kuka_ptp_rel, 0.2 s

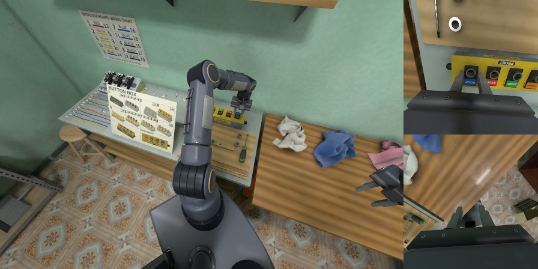R joints -6 37 18 79 -30 75 35, 523 -117 1036, 0 0 -100, -8 -100 0, 39. L joints 45 48 27 71 -44 62 -147, 512 482 859, -1 0 -100, -64 77 0, 31. Torso joints 530. Base. Head 60 55. Camera 10 63 1532, 29 49 -82, 86 -50 0

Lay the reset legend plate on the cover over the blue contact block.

L: PTP_REL {A1 -0.06, A2 0.52, A3 -0.20, A4 -0.11, A5 -0.19, A6 -0.42, A7 0.12}
L: GRIP(26.5)
